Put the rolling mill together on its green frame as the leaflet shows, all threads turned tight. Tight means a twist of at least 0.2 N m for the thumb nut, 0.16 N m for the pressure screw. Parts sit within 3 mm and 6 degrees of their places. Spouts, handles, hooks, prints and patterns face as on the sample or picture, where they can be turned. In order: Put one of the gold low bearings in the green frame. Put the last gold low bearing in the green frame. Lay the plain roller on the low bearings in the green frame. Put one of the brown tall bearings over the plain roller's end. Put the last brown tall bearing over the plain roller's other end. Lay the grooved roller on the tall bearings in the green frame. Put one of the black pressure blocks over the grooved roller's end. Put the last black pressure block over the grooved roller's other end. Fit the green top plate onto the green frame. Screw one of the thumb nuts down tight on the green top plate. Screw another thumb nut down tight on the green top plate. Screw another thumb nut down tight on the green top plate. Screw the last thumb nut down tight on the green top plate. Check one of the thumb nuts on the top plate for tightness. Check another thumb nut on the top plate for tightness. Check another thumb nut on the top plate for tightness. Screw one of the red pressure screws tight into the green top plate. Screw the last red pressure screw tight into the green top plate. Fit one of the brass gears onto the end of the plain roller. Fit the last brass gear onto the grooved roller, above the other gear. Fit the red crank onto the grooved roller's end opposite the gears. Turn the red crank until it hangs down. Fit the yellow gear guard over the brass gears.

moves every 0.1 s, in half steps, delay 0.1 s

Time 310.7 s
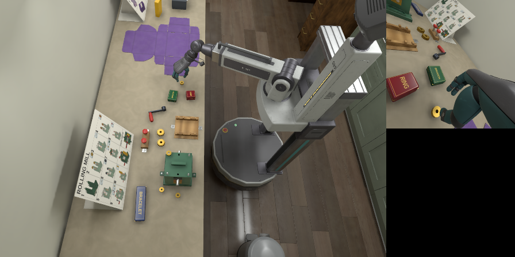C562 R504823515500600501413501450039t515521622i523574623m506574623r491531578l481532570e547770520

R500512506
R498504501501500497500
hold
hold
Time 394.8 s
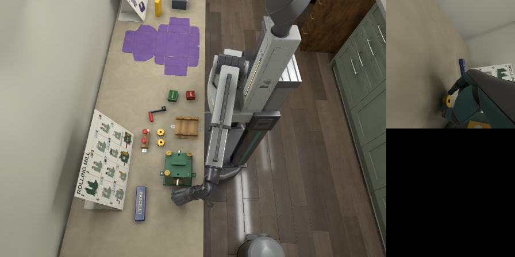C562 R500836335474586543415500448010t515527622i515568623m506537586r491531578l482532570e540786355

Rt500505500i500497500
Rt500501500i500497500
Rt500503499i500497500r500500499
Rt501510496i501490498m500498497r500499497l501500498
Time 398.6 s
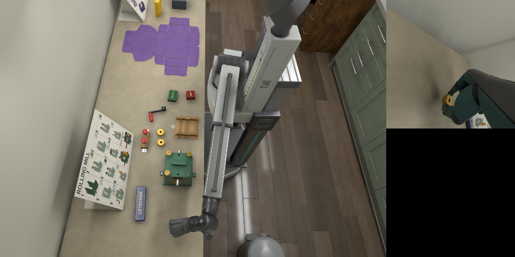C562 R497833299474587543415500448003t515530622i515564622m507532570r492529564l483531556e537784320

R500516500501500502500
R499514503
R499510503t503518493
R499506503
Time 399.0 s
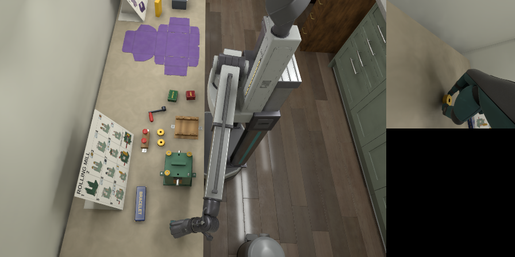C562 R498836299473586543415499448003t515530622i515564622m507532570r492529564l483531556e538787319

hold
hold
R498502501t503513496i502488497
R498500501t501504499i501496499
Rt500499500i500501500r500499500
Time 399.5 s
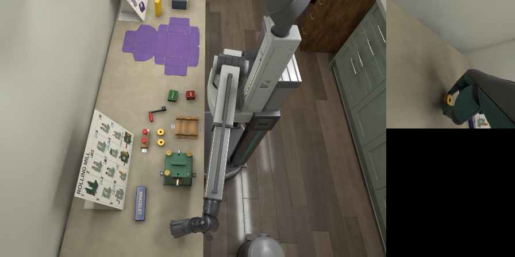C562 R498837299473586543415499448002t515531621i515565623m507532570r492529564l483531556e538788319

Rr500500501
Rr500501500
Rt501499500i500501500r500501500
R498492501t501497500i500503500r500500499
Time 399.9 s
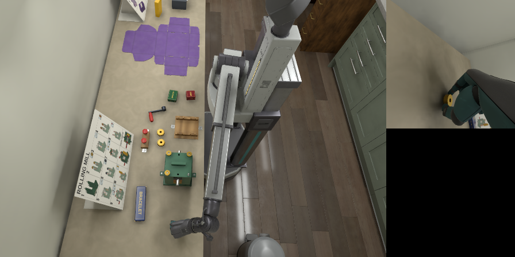C562 R498837299473586543415499448005t515529622i515567623m507532570r492529565l483531556e538788319

R499484498t501492500i500507500m500500504r500500503l500500503
R503468495t500493500m500501507r499501505l500500508
R504458492m500500509r499501506l500500506
R504458492m499503509l500501509
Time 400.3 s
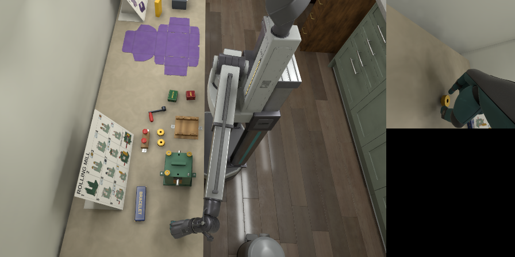C562 R498834298473586543415499448014t515523622i515573623m507532574r492529568l483530559e538785318

R503468495m499502507r500501503
Rr500501503
R498494501m500501503r500501503l500502504
Rm500501503r500501503l500501502
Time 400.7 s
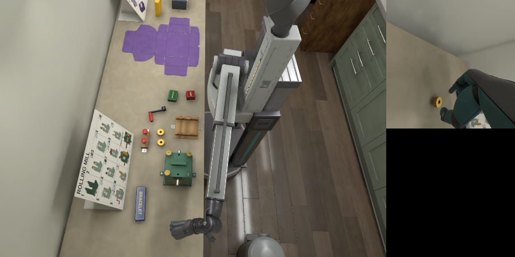C562 R499827296473586543415499448018t515521622i515574623m506534583r492531574l482531567e539780317

Rm500501503l500501502
R499498503m500501502r500500501l500500502
Rt500496501i500505500m500503504
Rt500487502i502514500m499512519
Rt500478502i505522498m498539534
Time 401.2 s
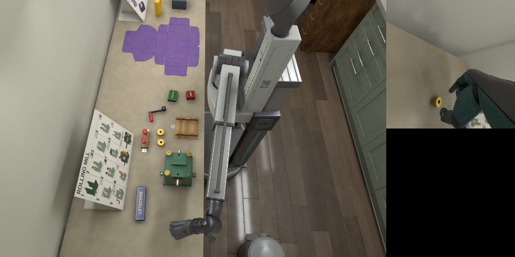C562 R499827296473586543415499448023t515519622i515577623m506537589r492532578l482532570e539779317

Rt500476500i505523496m501557531
Rt500481498m502550517
Ri504508498m500533503
Rm500516499
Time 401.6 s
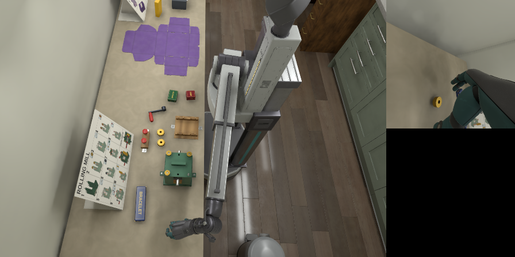C562 R499827296473586543415499448090t515493623i521602619m507594624r492532578l482532570e539779317

hold
Rt500502500i501498500m500499499
R494492502497500497500t500506500i500495502m500494500
R487484500492498494500t500509500i500493502m500491500
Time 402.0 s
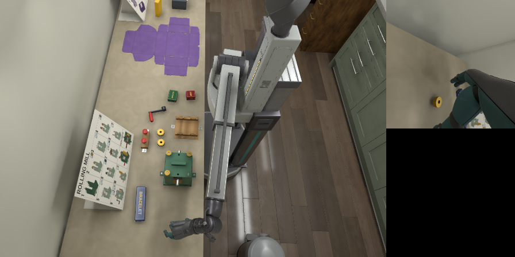C562 R499827296473586543415499448093t515492622i524602619m506603623r492532578l482532570e539779317

R476474497486498490500t500511500i500491502m500490500
R467470496481498487500t500511500i500492502m500489500
R458472495479496486500t500511500i500493502m500489500
R456476495479496486500t500510500i500492501m500489500
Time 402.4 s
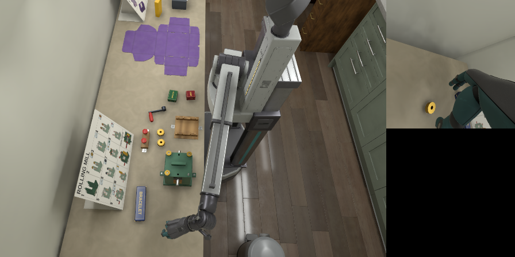C562 R494822295479592533415500447071t515505622i524593622m506590623r492532578l482532570e533774321

R465482495484498489500t500508500i500491501m500489500
R474488498489498493500t500506500i500490500m500489500
R487494500494498496500t500505500i500490500m500495500
Rt500505500i500491500m500496500
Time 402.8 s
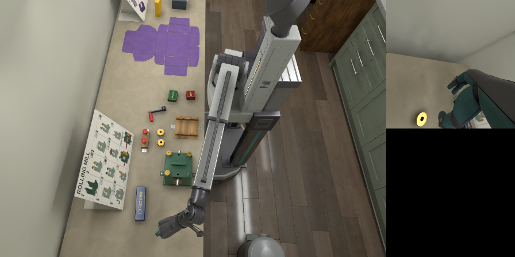C562 R488819294485596523416500445049t515515622i524581623m506576623r492532578l482532570e524769325

Rt500505500i500497500
Rt500496500i500499500
Rt500502499i500496499m500496499r500499499l501500499
Rt500499500i500498500m500501500r499500500l501501500 B498499500
Rt500503500m500501500 B487495500
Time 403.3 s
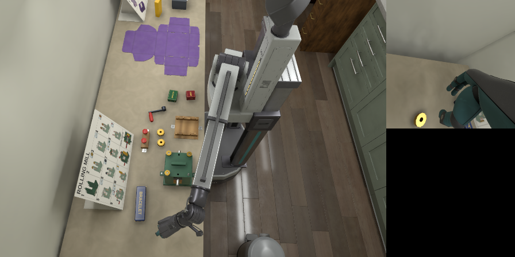C562 R488819294485596522417500445042t515517622i524575623m506573623r492531578l482532570e523768325

Rt499500500i500501500m500501500 B473489500
Rt500508499i499497500m500496499r500499498l501500499 B461484499
Rt500502500i500501500m500501500r501500500l500500501 B457483499
Ri500501500 B461485500
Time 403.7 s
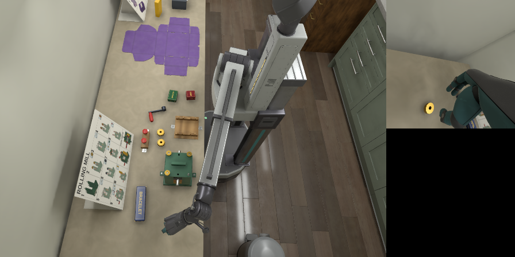C562 R497820298486596522416500445038t515520622i524573623m506573622r491532578l482532570e533768330

Rm500502501 B474490500
hold
Rr499500500
hold
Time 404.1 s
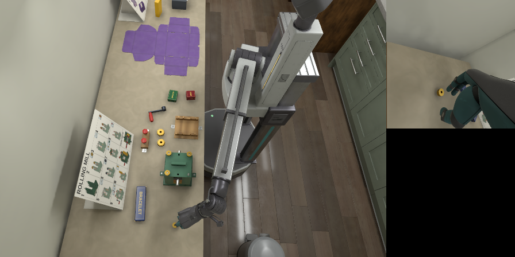C562 R509819303485596522416500445038t515521622i524574623m506574623r492532578l482532571e544769334

hold
hold
hold
R496498501
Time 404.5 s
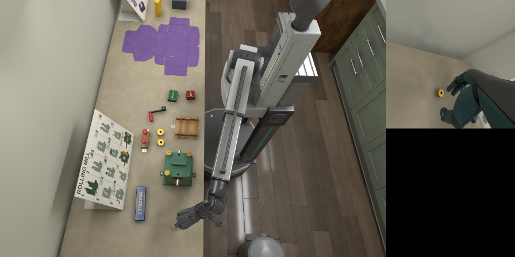C562 R509819303485596522416500445038t515521622i524574623m506574623r491532579l481532571e544768334

hold
hold
hold
R492500501497500497500
